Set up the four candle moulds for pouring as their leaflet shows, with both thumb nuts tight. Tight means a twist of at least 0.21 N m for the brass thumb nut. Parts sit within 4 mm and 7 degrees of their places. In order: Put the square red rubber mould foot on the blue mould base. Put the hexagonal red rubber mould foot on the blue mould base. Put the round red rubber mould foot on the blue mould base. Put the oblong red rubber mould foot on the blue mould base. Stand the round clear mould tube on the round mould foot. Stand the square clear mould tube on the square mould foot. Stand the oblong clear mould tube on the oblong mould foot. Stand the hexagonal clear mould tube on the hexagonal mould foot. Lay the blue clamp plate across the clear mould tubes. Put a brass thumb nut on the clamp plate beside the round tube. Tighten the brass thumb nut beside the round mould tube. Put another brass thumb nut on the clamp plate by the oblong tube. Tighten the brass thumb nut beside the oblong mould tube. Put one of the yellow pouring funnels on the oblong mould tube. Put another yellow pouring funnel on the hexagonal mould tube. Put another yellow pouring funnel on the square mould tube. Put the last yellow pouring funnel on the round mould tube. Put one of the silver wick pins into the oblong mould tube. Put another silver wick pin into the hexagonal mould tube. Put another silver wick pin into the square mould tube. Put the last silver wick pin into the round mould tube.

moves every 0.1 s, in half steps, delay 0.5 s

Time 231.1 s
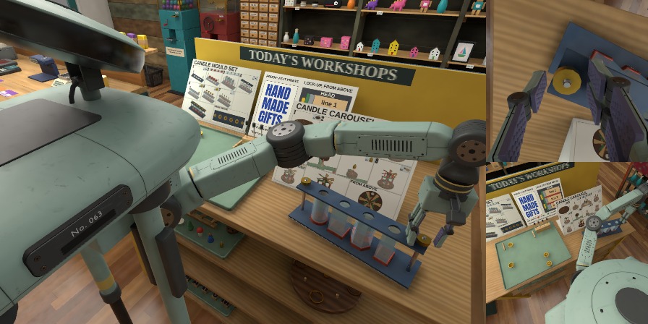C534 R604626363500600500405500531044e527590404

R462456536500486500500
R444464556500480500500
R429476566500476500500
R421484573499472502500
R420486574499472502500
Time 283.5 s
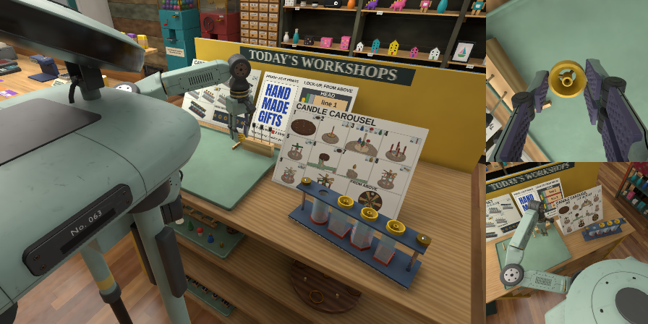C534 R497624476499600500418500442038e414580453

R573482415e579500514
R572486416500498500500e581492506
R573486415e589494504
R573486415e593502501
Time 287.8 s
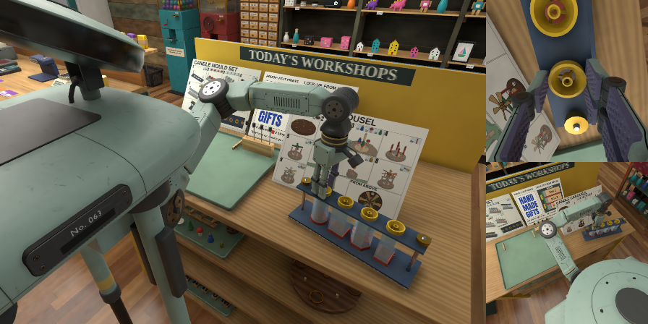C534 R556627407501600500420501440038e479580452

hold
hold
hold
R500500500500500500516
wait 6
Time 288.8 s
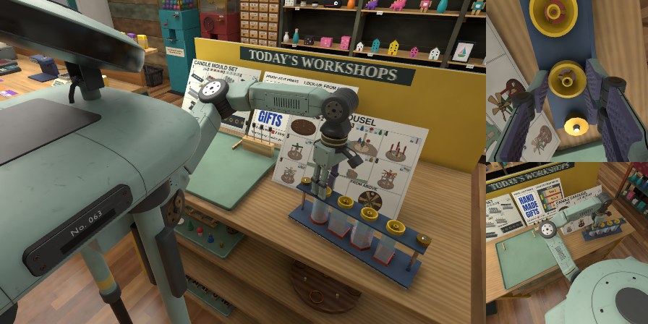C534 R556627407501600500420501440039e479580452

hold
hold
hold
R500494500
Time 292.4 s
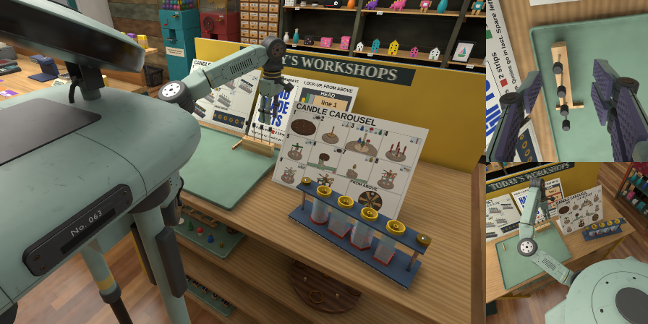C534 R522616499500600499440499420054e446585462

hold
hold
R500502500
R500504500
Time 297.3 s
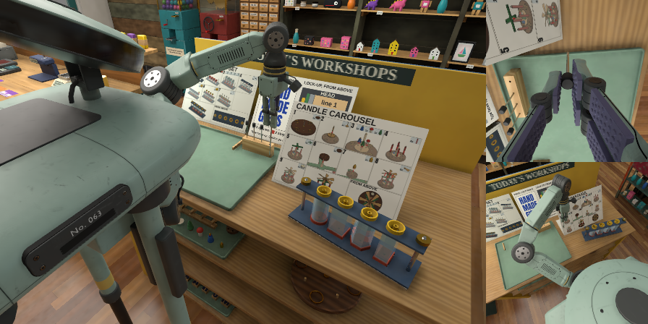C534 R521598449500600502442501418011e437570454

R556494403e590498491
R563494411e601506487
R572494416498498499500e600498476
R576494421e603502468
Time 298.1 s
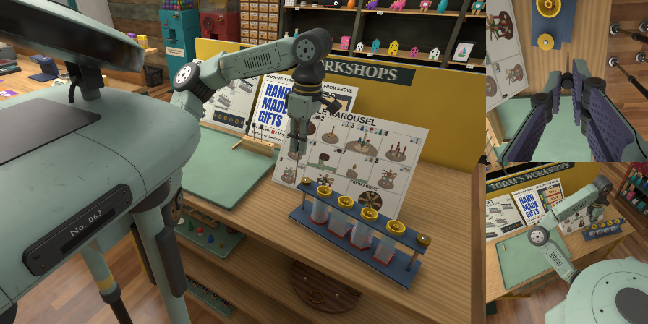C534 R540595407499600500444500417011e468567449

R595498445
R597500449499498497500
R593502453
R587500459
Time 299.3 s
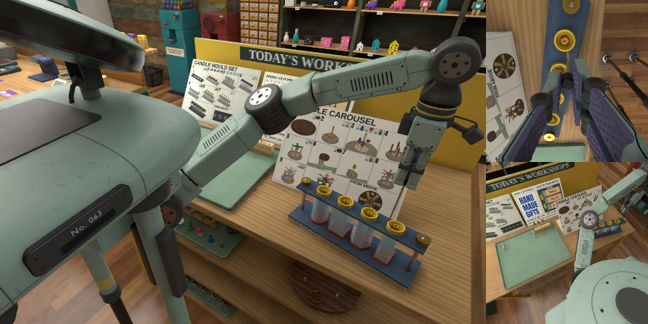C534 R591594374499600500446499416011e516570407

R501502503498500499500
R503504504497500498500
R503506504
R502510501
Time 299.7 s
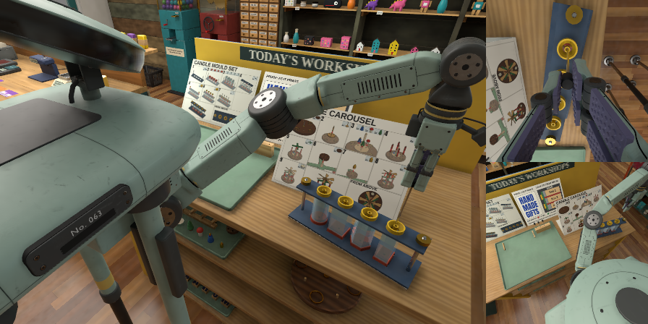C534 R592594374500600500446500416011e517570406

R500512500
R500514500
R500516500
R500522500
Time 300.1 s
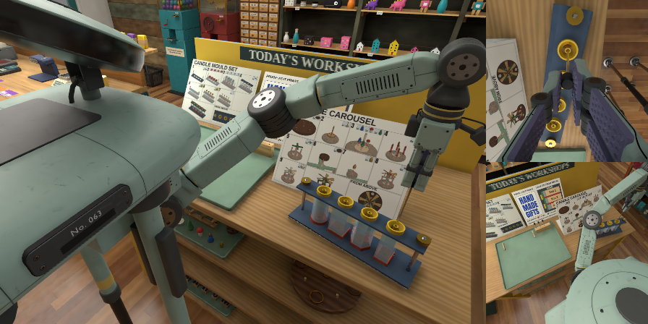C534 R593594374501600499447499416011e517570407

R500532500
R500542500
R500554500
R500562500
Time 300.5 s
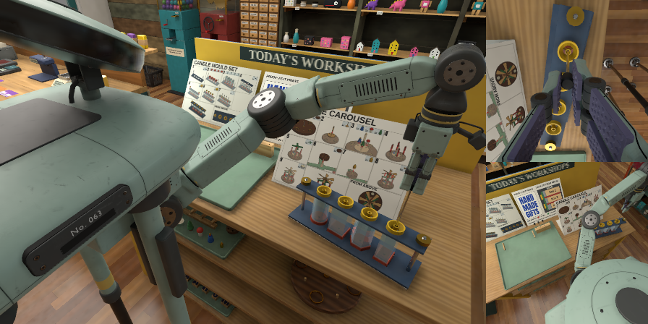C534 R593597374501600499446500416011e517571409

R498564499
R498558499
R501550498
R500540500
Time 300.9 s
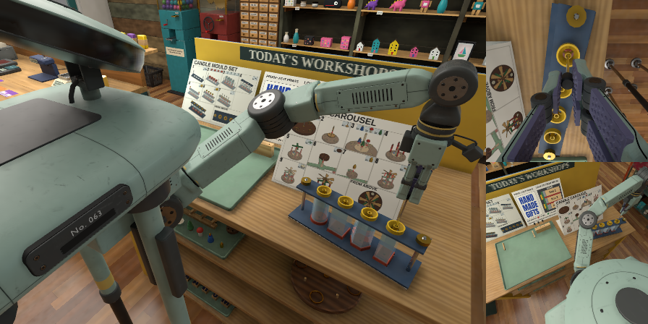C534 R593606374501600499446500416011e517575413

R500528500
R500520500
R500514500
R500512500
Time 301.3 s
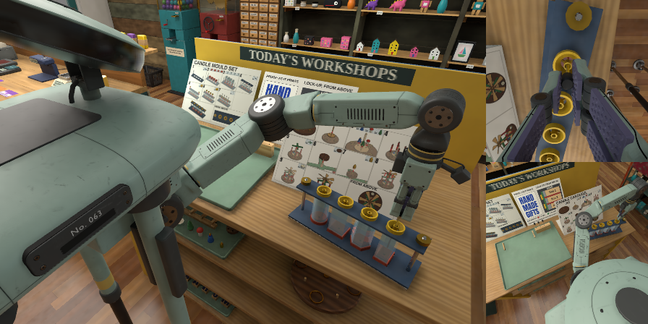C534 R593619374501600499446500416011e517580418

R500508500
R500506500
hold
hold
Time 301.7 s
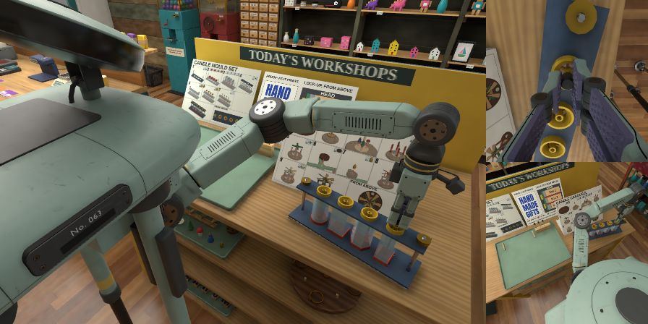C534 R593624374501600499446500416011e517582420

hold
R500500500500500500517
hold
hold
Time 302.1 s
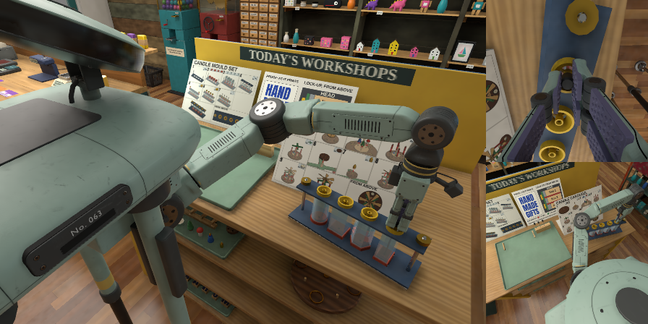C534 R593625374501600499446499416011e517582420

hold
hold
hold
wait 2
R500482500502500501500
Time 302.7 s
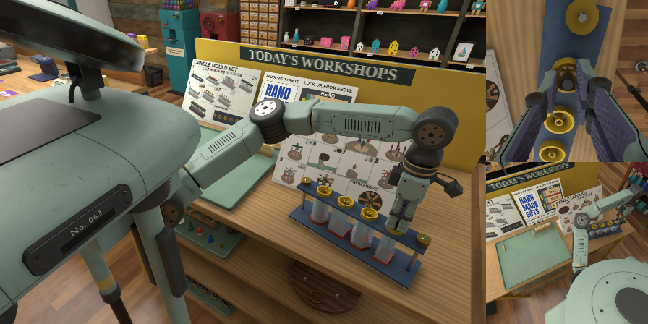C534 R593625374501600499446499416027e517582420

R494462503
R473452512
R447456525
R423468540500498500500
R407480547
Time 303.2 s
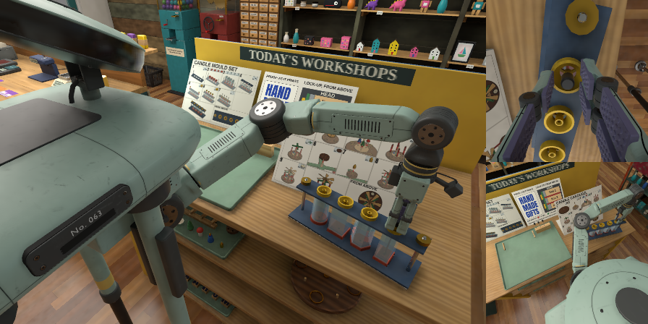C534 R593624374500600499446500416028e517582420

R401486550501498503500
R399488554
R403488556499498502500
R403488558499498502500
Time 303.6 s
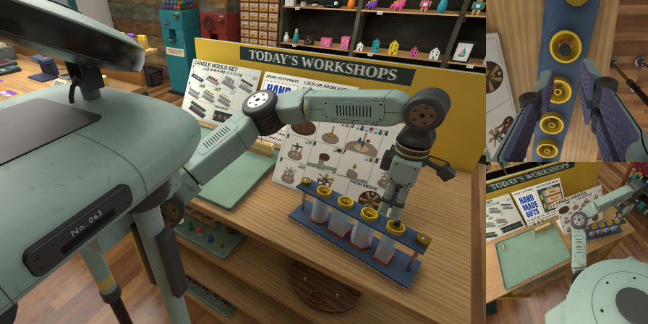C534 R583615379501600500447500415028e509576427

R405488564
R408490566501498503500
R413490570
R414492576498498503500
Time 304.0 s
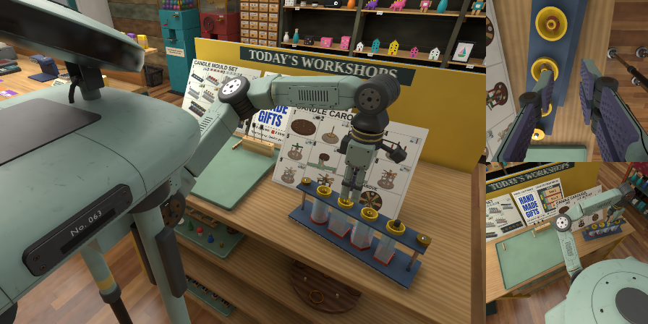C534 R562612390501600500448501415028e491574442

R421494580498496503500
R426494587e414532532
R434496594e419536526
R444498597501498503500e415516512
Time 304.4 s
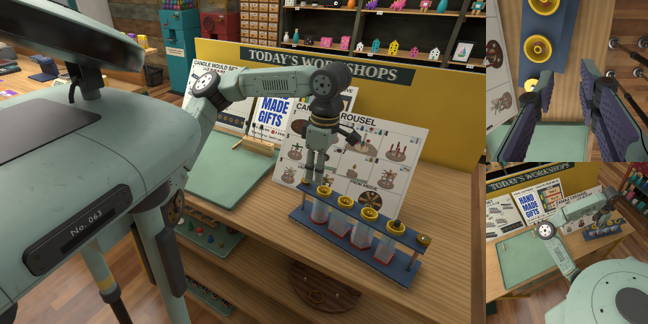C534 R542609404501600501449501414028e470575453

R450500603e414502502
R457500606502498501500e425504499
R465504609500498500500e436496492
R473506611e449498492
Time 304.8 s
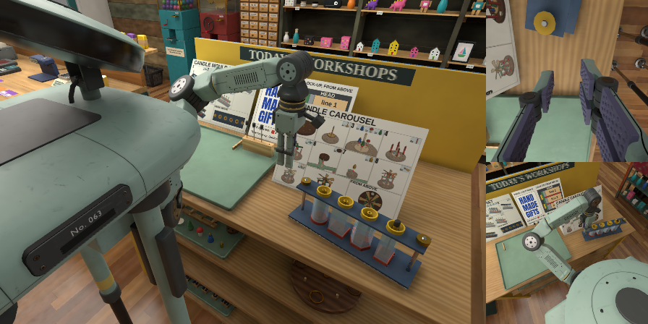C534 R526608422501600500450500413028e451581460

R480506610502498501500
R485506613502496501500e480502498
R492508612e490488492
R494508613503498499500e501494498
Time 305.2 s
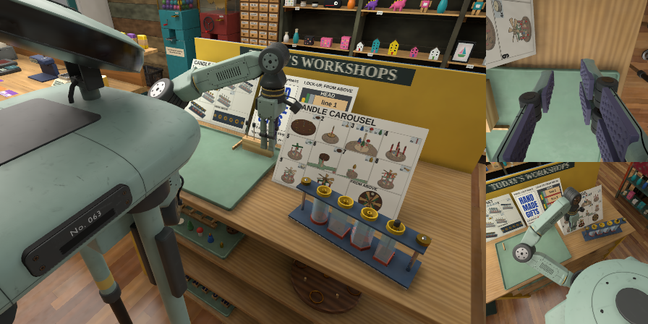C534 R517608444500600499452499412028e435582459

R498510615503498499500
R503510614
R505510606
R505510594503498499500
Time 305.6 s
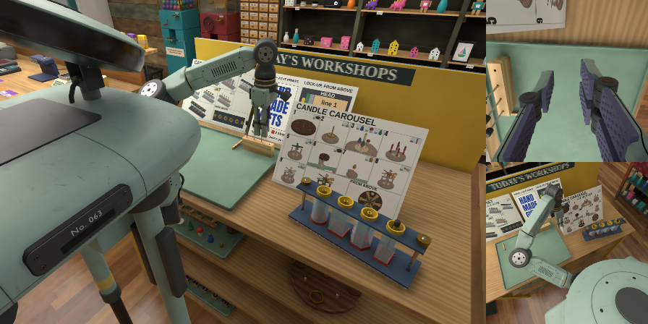C534 R514610467500600499453499412028e430581459

R505516581
R505522560
R505526537
R505524516
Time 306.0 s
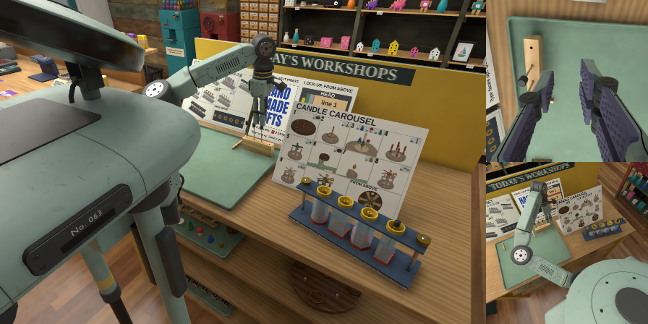C534 R513611491500600499454499411028e436583460

R502514505
R502504501
hold
hold
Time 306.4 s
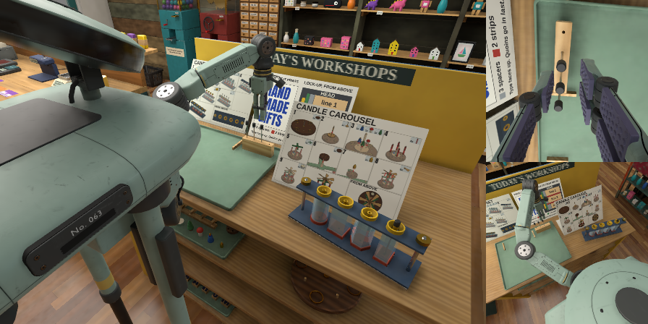C534 R514615505500600499455499411028e441586462

R500512500
R500524500
R500532500
R501534498499498502500
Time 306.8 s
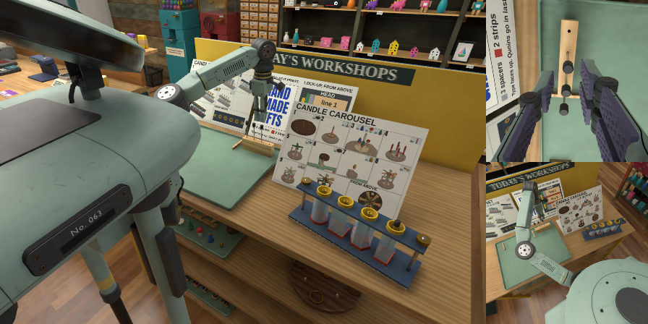C534 R514617505500600500455500411028e441587462

R501530498
R500522500500500500500
R500514500
R500508500
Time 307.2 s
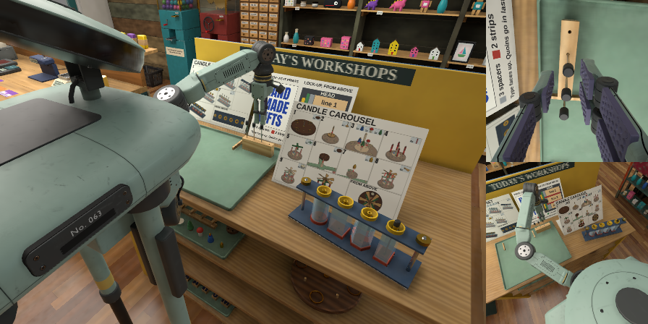C534 R514621505500600500455500411028e440589463

R500504500
hold
hold
hold
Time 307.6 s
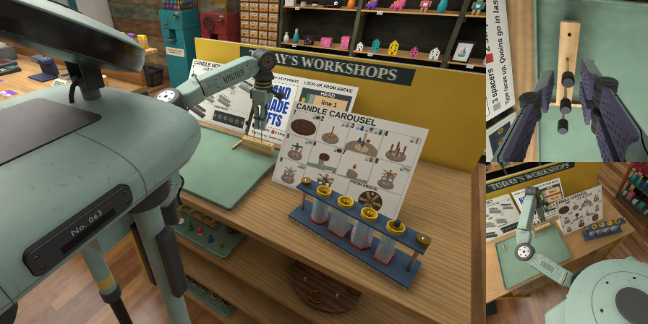C534 R514626505500600500455500410028e439591463

R500500500500500500472
hold
hold
hold
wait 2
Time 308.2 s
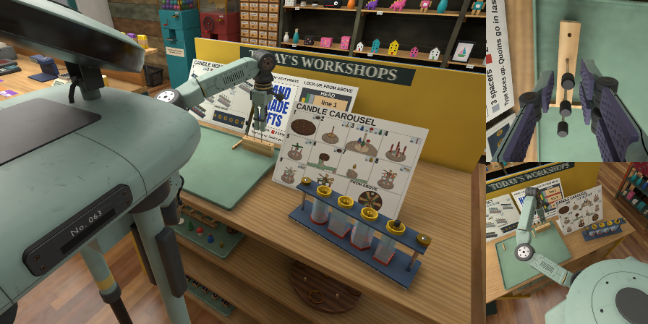C534 R514627505500600500455500410028e438591463

hold
hold
hold
hold
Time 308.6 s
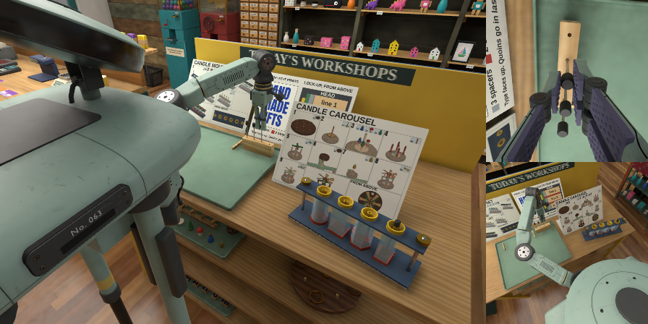C534 R514627505500600500455500410012e438591463

R500482500
R500462500
R500438500
R501420498
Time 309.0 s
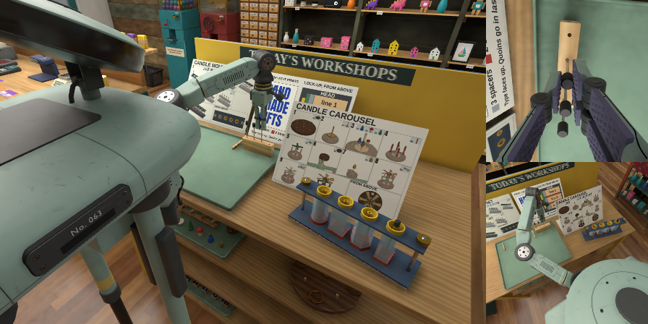C534 R514627505500600500455500410011e438591463

R502404497
R501404489502500501500
R503430454
R507462417
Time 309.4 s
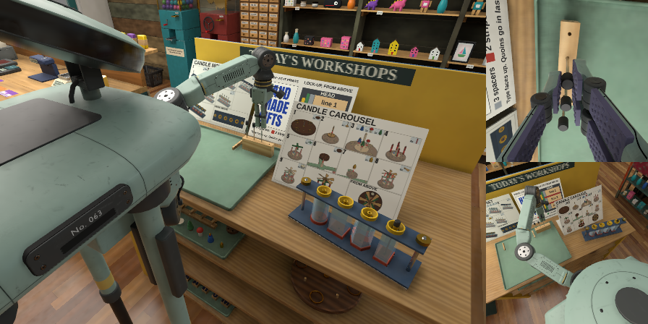C534 R514622505500600500455500410011e440588462

R509482397500498500500
R510488391
R510492391497498501500
R514490393
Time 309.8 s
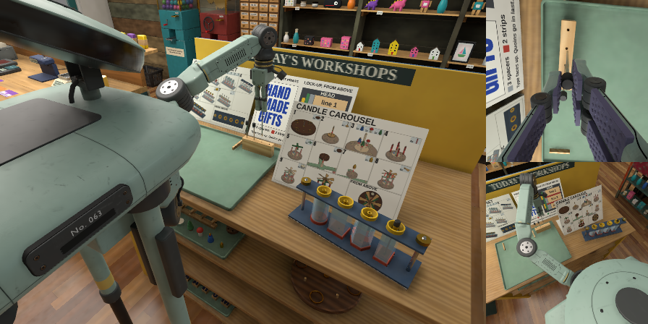C534 R514602503500600500456500410011e444578459

R518490393497498501500
R523490394
R526490396
R531490396498498499500
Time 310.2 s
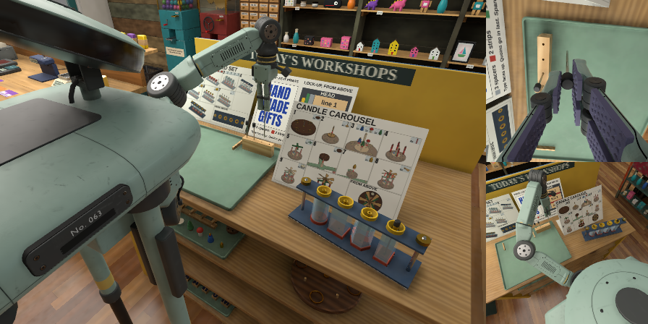C534 R516598482500600502456501410011e438575457

R538490395
R541488402
R547488403497498501500e565496498
R552490407e574500495
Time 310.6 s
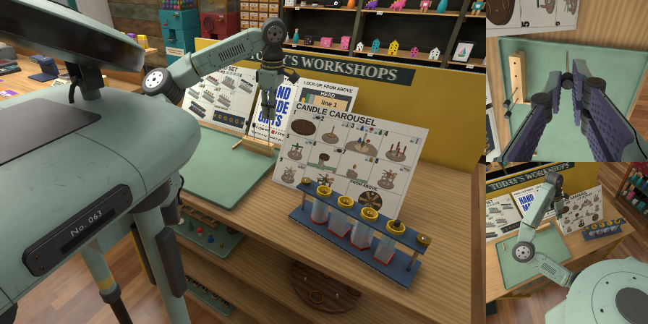C534 R520596460500600501457501410011e439571454

R560492410e585502492
R563490411500498500500e588500485
R567494416e586496477
R572500421e589502472
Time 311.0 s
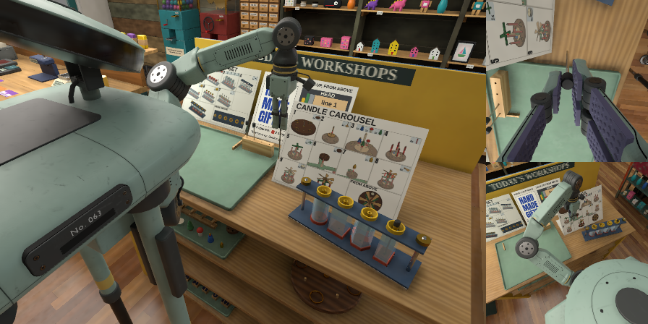C534 R528593438500600501458501409011e448567452

R575504427499498497500e593512472
R577506428e589508463
R581506428
R581506433501498498500
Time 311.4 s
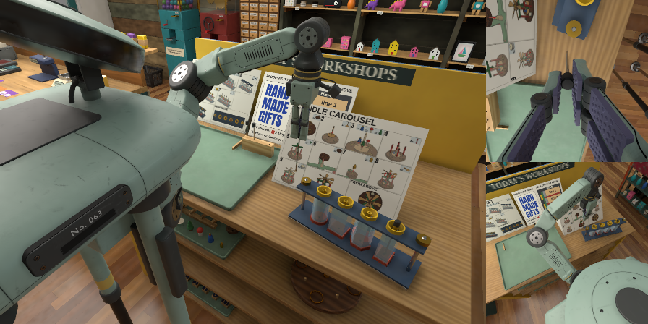C534 R541591419499600500459500409011e467566448

R578506438
R573506447
R561504456
R553504463
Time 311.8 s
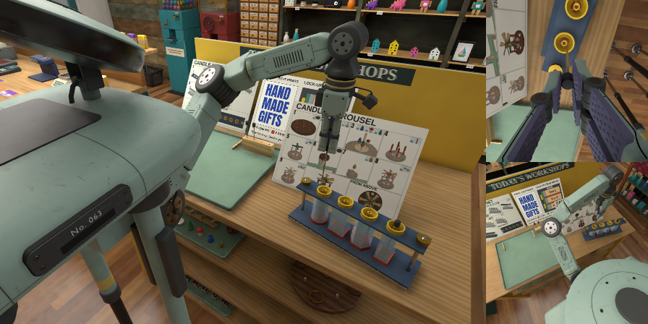C534 R557592403499600500460500408011e487567439

R537502475
R524502486
R510500494
R503500499500498500500
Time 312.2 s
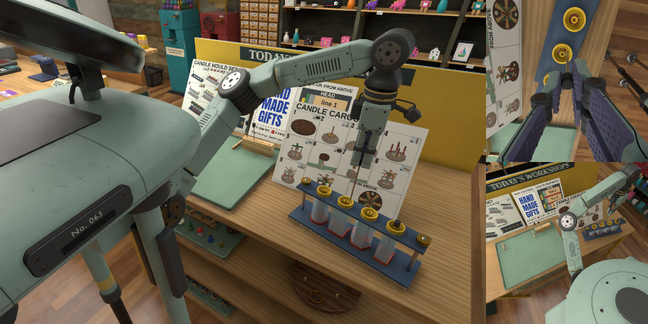C534 R573593390499600500461500408011e502567427

R500500500
hold
hold
R502502501497500501500
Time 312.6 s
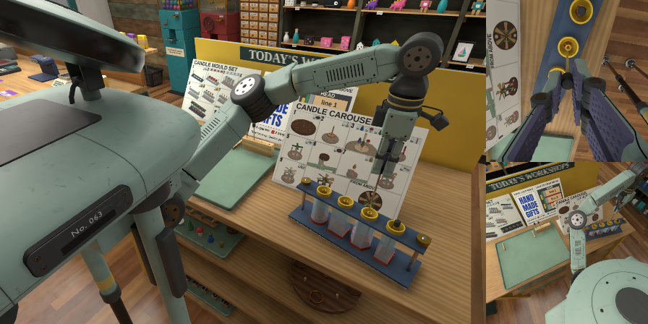C534 R580594385500600500461500408011e506568422

hold
R499506502
R499510502
R500514500
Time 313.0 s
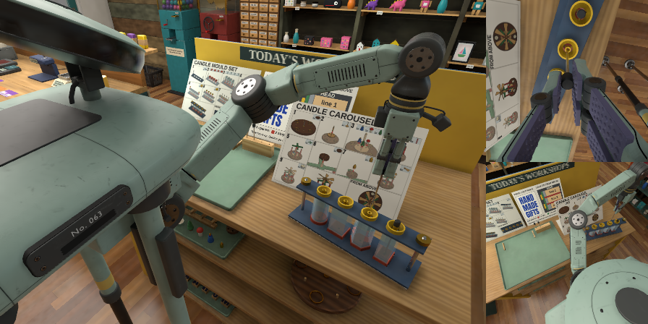C534 R581594385499600500462500408011e506568422

R500516500
R500516500
R500520500
R500532500
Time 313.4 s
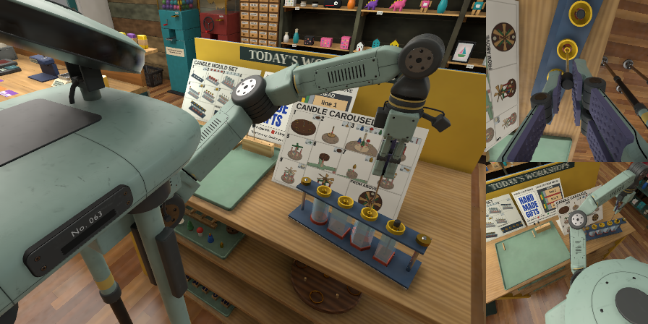C534 R581595385499600499462499408011e506568422

R500542500
R500554500499500502500
R500562500
R501562498
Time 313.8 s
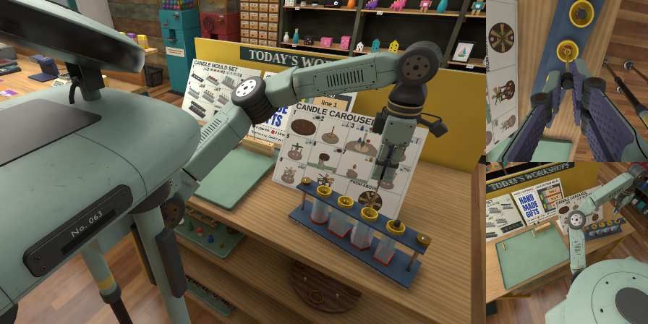C534 R581599385499600499462499408011e506570424

R500560500
R498550499
R498540499
R500526500
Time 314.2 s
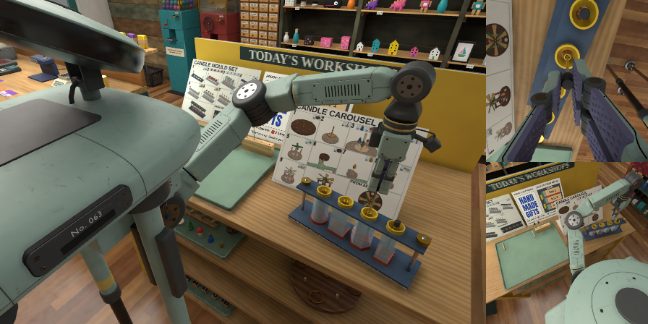C534 R581609385498600499462499408011e506574428

R500520500
R500516500
R500512500
R500508500
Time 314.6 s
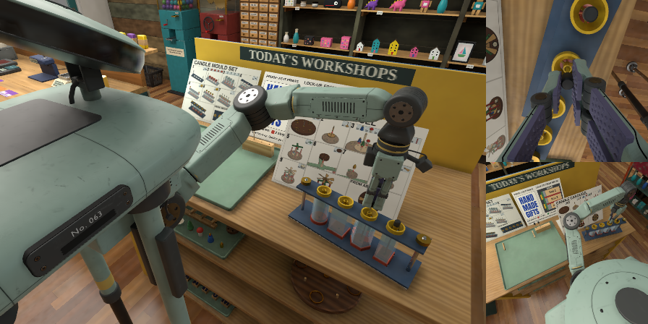C534 R581621385498600499462499408011e506579432

R500506500
hold
hold
hold
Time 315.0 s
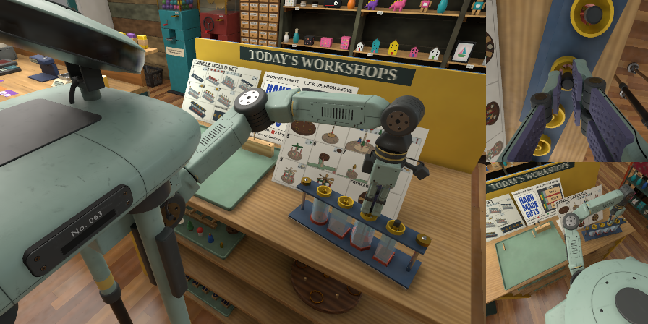C534 R581624385498600499462499408011e506580433

R500500500500500500517
hold
hold
hold
hold
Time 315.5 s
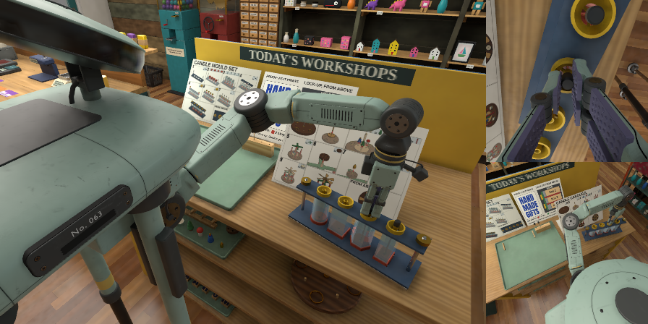C534 R581625385498600499462499408011e506580433

hold
hold
hold
R499482502501500498500
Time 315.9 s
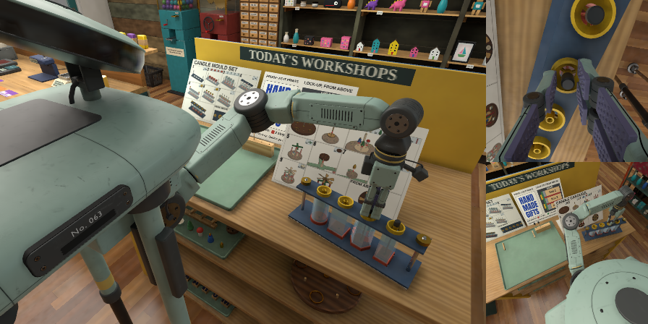C534 R581625385498600499462499408028e506580433

R495464504502500497500
R477454517
R455456532
R433466550500498500500
R420478561
R415484567500498500500
